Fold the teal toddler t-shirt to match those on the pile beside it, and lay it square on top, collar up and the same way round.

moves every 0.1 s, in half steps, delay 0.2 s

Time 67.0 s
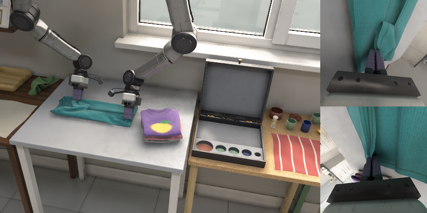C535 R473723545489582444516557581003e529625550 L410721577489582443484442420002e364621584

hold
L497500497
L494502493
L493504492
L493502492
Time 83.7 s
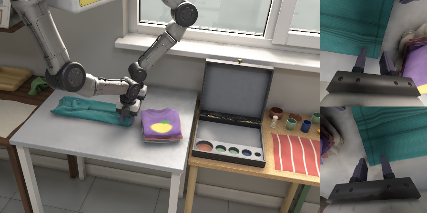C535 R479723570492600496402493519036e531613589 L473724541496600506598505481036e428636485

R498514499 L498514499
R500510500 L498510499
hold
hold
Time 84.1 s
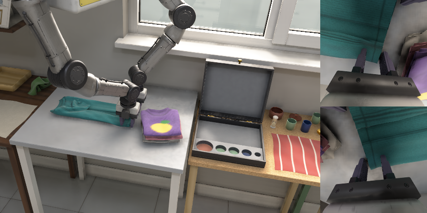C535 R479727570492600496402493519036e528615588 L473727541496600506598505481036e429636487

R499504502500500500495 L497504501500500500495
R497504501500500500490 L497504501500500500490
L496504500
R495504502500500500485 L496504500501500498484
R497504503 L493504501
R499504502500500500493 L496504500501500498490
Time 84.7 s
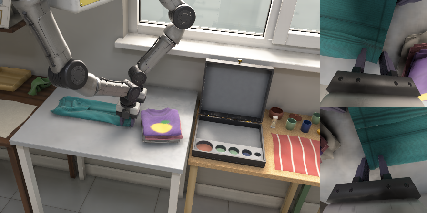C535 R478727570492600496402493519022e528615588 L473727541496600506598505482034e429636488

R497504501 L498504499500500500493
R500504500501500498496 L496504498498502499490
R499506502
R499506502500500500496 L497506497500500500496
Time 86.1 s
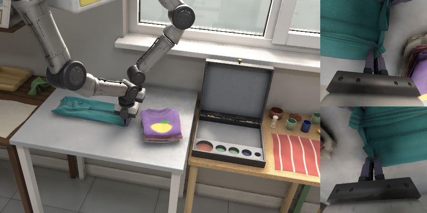C535 R477727570492600496402492519008e528616588 L472727542496600506598505481006e428636487

R497480501 L495480496
R499472502501500503500 L498474499500500504500
R496470500 L496470500
R491466500500500504500 L494464499502500505500
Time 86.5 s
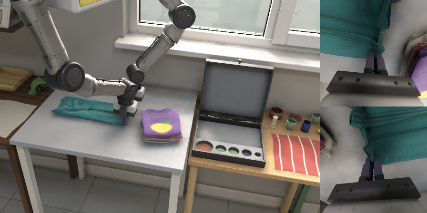C535 R476725571491600496402492519007e529615589 L470725542495600506598506481005e427637485

R488462503500500504500 L487462499501500507500
R488458503502500505500e520480500 L487458501501502507500e485504484
R485456504502500505500e519480497 L485456504501502507500
R481456503 L479456504
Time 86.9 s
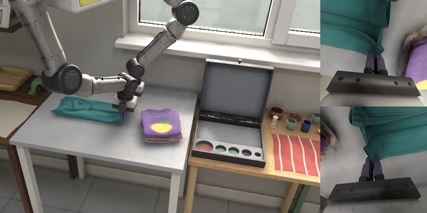C535 R475717571489599497402490519007e532611590 L469717541491599507598510481005e426637481

R478456505 L479458504
R473456507 L473458506
R469458506499500497500 L469458506498500499500
R464460508 L464460506499500497500
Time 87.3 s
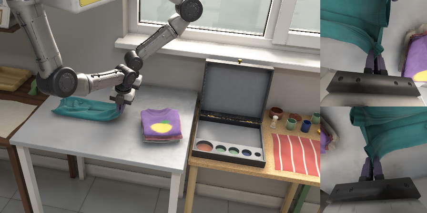C535 R471708572487599497403487519007e535607591 L465708542489599508597513481005e422638477

R461462509499500497500 L459462508
R459466508499500497500 L457466507499500497500
R458472510500500496500 L459472508
R456476509500500496500 L459478508498500495500
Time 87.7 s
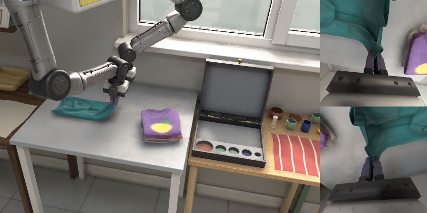C535 R464699573488599497402489519007e535608593 L458699543490599507597511480005e417638474

R456480509499500493500 L456482509499500493500
R455482508498500490500 L454482510498500490500e461504498
R452482509498500490500 L455484508498500490500e460502497
R452484509498500490500 L451484511498500490500
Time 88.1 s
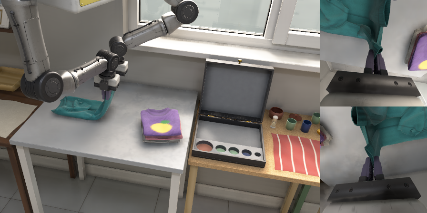C535 R456694575492600496402493519007e531612595 L450694545494600506598507481005e411639472

R451486511498500490500e455536493 L452486509498500490500
R449488510499500488500 L449488510498500490500
R448490509499500488500 L450490508498500490500
R449494510498500490500 L449494510498500490500
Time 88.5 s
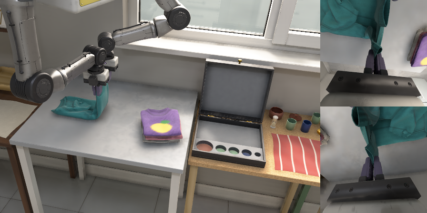C535 R446691577499600495402500519007e522619595 L440691547501600505598500480005e403639472

R451498511498500490500 L449498510498500490500
R454502510497500488500 L452502509496500489500
R452506509497500488500 L452506509497500488500
R451510511497500488500 L452510509497500488500
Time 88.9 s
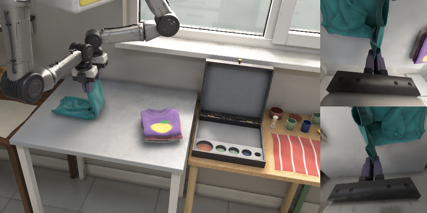C535 R435689579506600494402507519007e512627594 L430689549508600504598493480005e396639471

R452514509499500487500 L452514509497500488500
R452516509499500487500 L452518509497500488500
R452518509497500488500e435524493 L452520509499498487500
R453520512497500488500 L455522508498500486500
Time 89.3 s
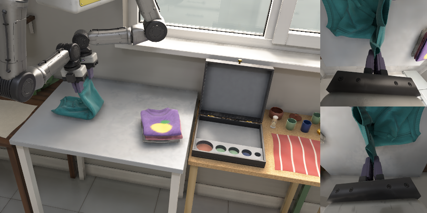C535 R427691580514599492403515519007e499633594 L421691551516599502597485481005e390638472

R456522509497500488500 L456522509497500488500
R458524510499500488500 L456522509497500488500
R461526509497500488500 L459524508499500488500
R462528507498500486500 L460530506497500488500
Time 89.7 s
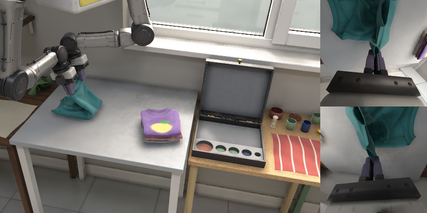C535 R417695582523597490405525518007e485637593 L411695552525597500595475481005e384637474

R462530507498500486500 L464532508497500488500
R464534508499500488500 L464534508497500488500
R465536509499500488500 L466536507497500488500
R468538508499500488500 L466538507499500488500
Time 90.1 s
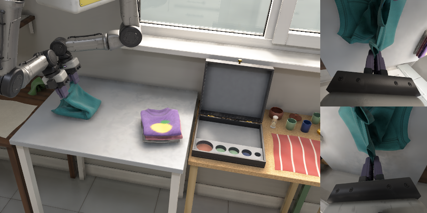C535 R409700584532594488408534518007e472639593 L403700554533594498593467482005e380637477

R471536507499500488500 L471538507499500488500
R474536504498500490500 L476536505499500488500
R478534505497500492500 L479534504498500490500
R480530504499500493500 L481532503499500493500
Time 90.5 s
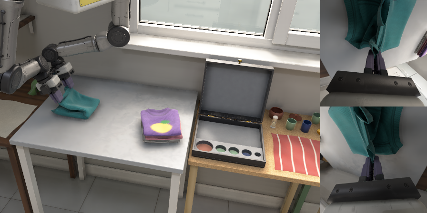C535 R402708585540591487411542517007e459639593 L396708555541591497589459482005e377636482

R485526504499500493500 L486528502498500495500
R490524502 L488522501500500496500
R492520503499500497500 L490520502500500496500
R493516501499500497500 L493516501
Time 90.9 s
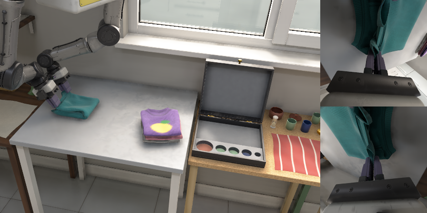C535 R398715586546588486414548517007e449638593 L392715556548588496586453483005e377636487

R493510501 L496512500499500497500
R497506501501500498500
hold
hold
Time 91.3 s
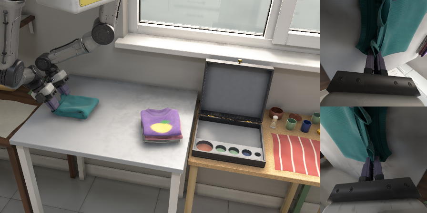C535 R396719586548586485415550516007e444637592 L390719557550586495585450483005e376636490

hold
R500504500 L500504500
R500510500 L500508500
R500512500 L500510500
R500512500 L500510500
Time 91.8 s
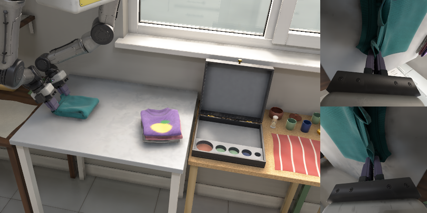C535 R396720586549586485415551516007e443637592 L390720557550586495585450483005e377636490

R500512500 L500510500
R502512501 L500510500
hold
hold
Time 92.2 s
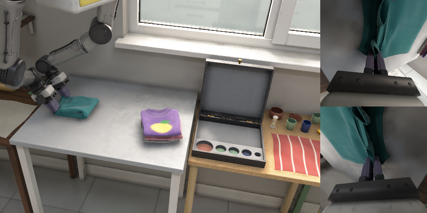C535 R396722586549586485415551516007e441637592 L390722557550586495585450483005e377636492

L500500500
hold
hold
R500500500500500500509 L500500500500500500511
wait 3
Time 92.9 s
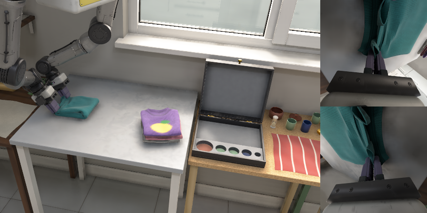C535 R396723586549586485415551516007e441636592 L390722557550586495585450483005e377636492

R500500500500500500508 L500500500500500500506
R497498501 L498498499
R496494500500500500505 L496494500500500500505
R490488502 L490488502
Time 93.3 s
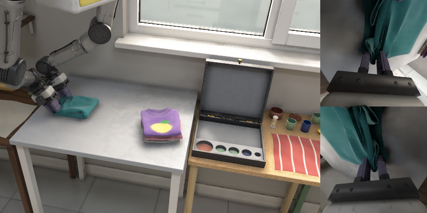C535 R396723586549586485415551516021e441636592 L390722557550586495585450483021e377636492

R486482502499500502505 L488480503499498502505
R483476503500502504500 L483476503500498504500
R483474503502502510506 L483474503500500509506
R486472502503500512500 L483474503501500512500
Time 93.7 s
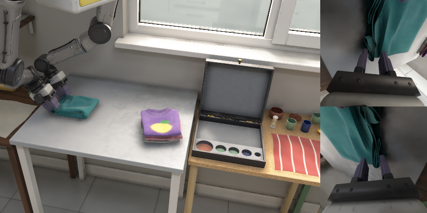C535 R394720587548587485415550516031e440636592 L388719557550587496585450484031e376636491

R488472503503500512507 L488472503503500512507
R490472502502500514500 L490472502504500515500
R495472502503500519506 L495470502504500520506
R501472498504500521500 L502470501504500521500
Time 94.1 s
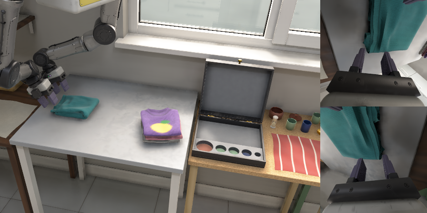C535 R391714587540591487411542518044e445637593 L385714558542591497589458483044e374635487

R505472498504500521500 L505472498504500521500
R506476496503500517500e545504494 L507478499503500517500
R507484499503500512500 L507484499503500512500
R504492500 L504492500
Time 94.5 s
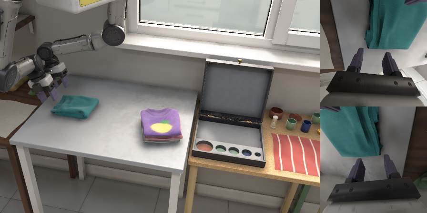C535 R391709587528595489406530518050e455639594 L385708558530595499594470482050e373635482

R502496501501500503500 L501496498
L499498502
hold
hold
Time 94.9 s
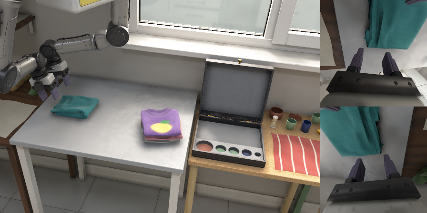C535 R391706587522597490405524519050e460639593 L386706557525597500595476482050e374635480

hold
R510500498499500502495 L510500498501500503495
R521500496500500504500 L521500496502500505500
R538500493501500507500 L540500494501500507500
R548500491502500510500 L552502493502500510500
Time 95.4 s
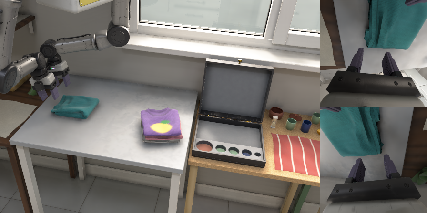C535 R392706587521597490405523519050e461639593 L387706557524597501596477482050e374635480

R560500490504500511500 L561500492503500512500
R567500488503500512500 L568502489502500514500e533508491
R569500487502498514500 L568500489502502514500
R567500488502500514500 L567500488502502514500
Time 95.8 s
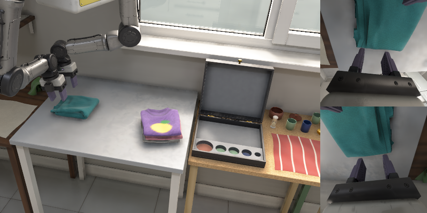C535 R403706585515599492403516519045e473639593 L397706556516599502597484482045e380637477

R565502488502500514500 L564502489502500514500
R563506487502500514500e576480493 L564506489502500514500
R562518489503500512500e568478489 L560516488503500512500
R559528487503500512500 L559528487503500512500
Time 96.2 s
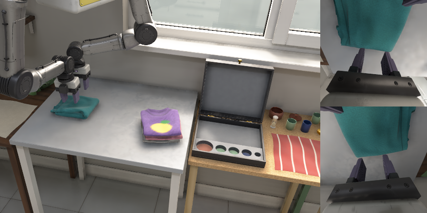C535 R417707583505600494402506519045e490636593 L411707554506600504598495481045e387638476

R551536490501500512500 L551536488503500512500
R545538492501500512500 L545536494503500512500
R533532495 L532530492
R520520494502500505500 L521522496500500504500
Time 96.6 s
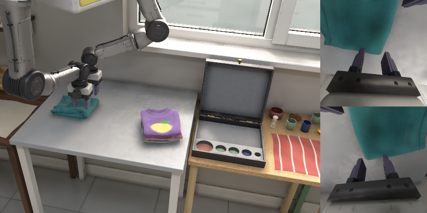C535 R428712580496600495402497519045e502632592 L423712551497600506598504481045e396639476

R508510497 L508512497
R504504500
hold
hold
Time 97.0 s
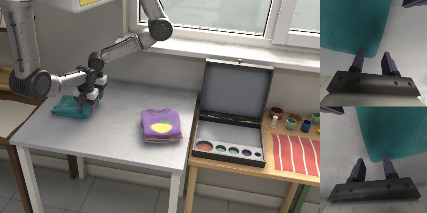C535 R432716579493600496402494519045e506630591 L426716551494600506598507481045e401640478

R500502500 L500502500
R498506499 L500508500
R498512499 L500512500
R498516499 L499516502
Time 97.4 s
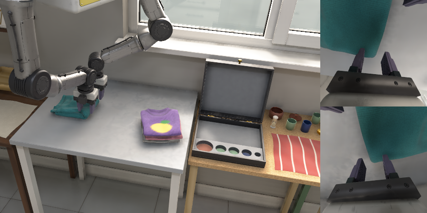C535 R432717580493600496402494519045e506630591 L426717551494600506598507481045e401640477

R500520500499500502500 L499520502
R500522500 L499524502
R500524500 L499524502
R498524499 L499522502
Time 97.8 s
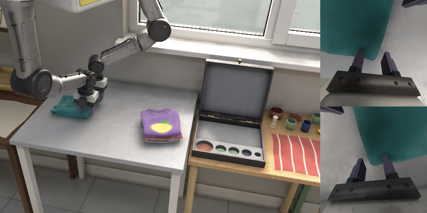C535 R432720580492600496402493519045e504631591 L426720551494600506598507481045e402640479

R498522499 L497520501
R500518500 L498518499
R500514500 L500514500
R500510500 L500512500
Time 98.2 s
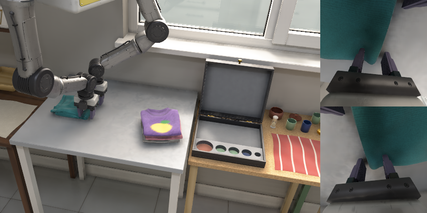C535 R432725579492600496402493519045e502632591 L426725551494600506598507481045e402640481

R500506500
L498506499500500500500
hold
hold
hold
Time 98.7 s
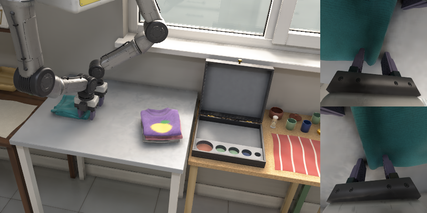C535 R431726579491600496402492519045e501632590 L426726551493600507598508481045e403640482

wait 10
R500504500501500498495 L498506499498500499495
R497504501501500498490 L498506499498500499490
L496506498
R497504501500500500485 L496506500501500498485
L494506499
R503504499499500497490 L501506498499500497490
L503506497
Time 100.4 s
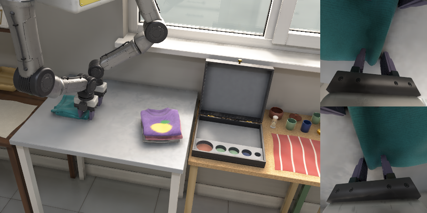C535 R430726580491599496402492519033e501632590 L425726552493600507598508481035e403640482

R503506499499500497496 L502506496498500499493
R503506499501500498500
R503504499501500498493 L502506496499502497494
R502504501 L499506497
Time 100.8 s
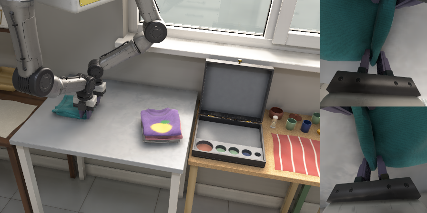C535 R430726580491600496402492519020e500633591 L424726552493600507598508481020e402640482

R502506501499500497495 L497508497498500499493
R500506500
R501506498501500498496 L498508495498500499495
hold
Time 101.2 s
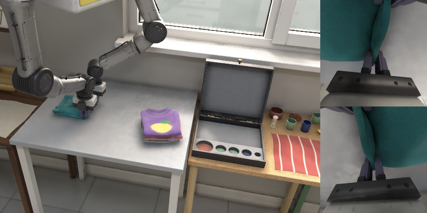C535 R429726580491600496402492519011e500633591 L424725552494600507598508481011e402640482

R503506499 L498508495498500499495
R500506500
L498510495
hold
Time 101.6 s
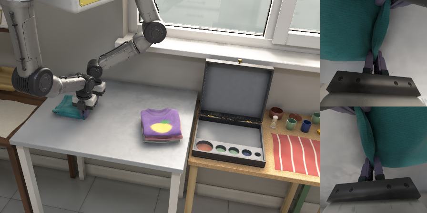C535 R429726580491600496402492519008e500633591 L424725552494600507598508481008e402640482

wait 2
R500502500 L498506495
R499498502 L496502494
R497492501 L495496496
R497486501 L495490498
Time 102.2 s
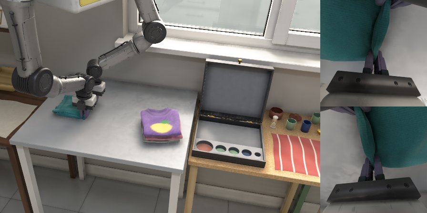C535 R429726580492600496402493519008e499633591 L424725552494600507598507481008e401640482

R495480502 L495482498
R495476502 L494476499
R493472501499500502500e512496497 L496472500
R495470502 L495470502501500503500
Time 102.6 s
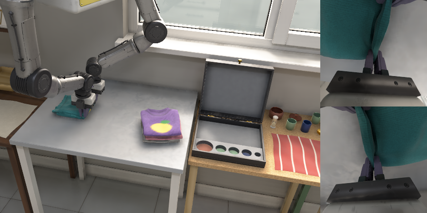C535 R429723580492600496402493519008e500633591 L423723552494600507598507481007e401640480

R495464502 L496464500
R495460502502500501500 L494460499e485498489
R493456501 L493458501
R493456501 L493458501499500502500
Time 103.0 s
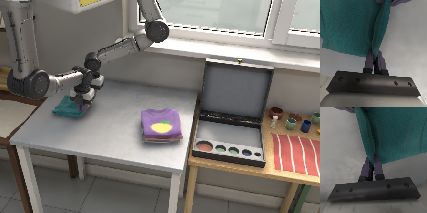C535 R427717580491600496402492519008e503632591 L422717552493600507598508481007e399640477

R495456502 L496456500
R499456502 L497454501
R500454500 L497454501499500497500
R497454501499500497500 L497454501
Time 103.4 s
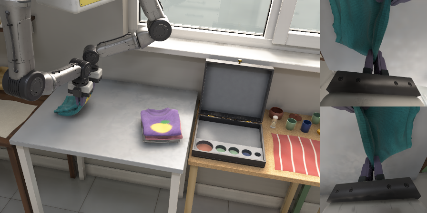C535 R426707581491600496402492519008e505630592 L421707552493599507598509481007e397639475

R496452500 L498454499499500497500
R496452498499500497500 L498452499
R501454498500500496500e504498495 L499452497499502497500
R501454498 L499454497499502497500
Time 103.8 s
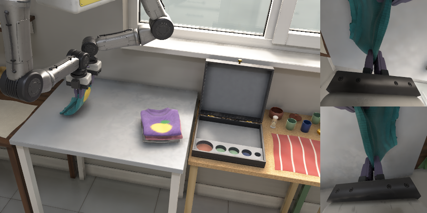C535 R426699581492600496402493519008e507629594 L420699552494600507598507481007e396639473

R499456497499500497500 L499458497499500497500
R499458497499500497500 L501458498499500497500
R502460496500498496500 L502460495500498496500
R504462491499498493500 L504462491498498495500
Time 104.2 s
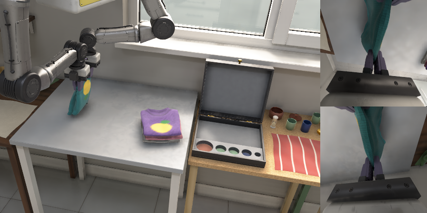C535 R425689580494600496402495519008e508629593 L420689552496600506598505481007e395639472

R511464485499498493500 L511464485498498495500
R515464482498498495500 L517462481498498495500
R520464476498498495500 L522464475498498495500e503498484
R520466474500498496500 L523466473498498495500
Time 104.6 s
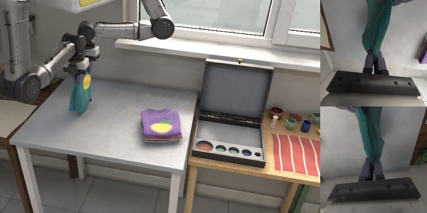C535 R426679578498600495402499518008e508629593 L421680550500600506598501482007e395639470

R522470470501498494500 L524470471500498496500
R523474469499498493500e510496478 L527474468499498493500
R524478467498496495500e513494477 L528478467498498495500
R524480467500496496500 L528480467500496496500
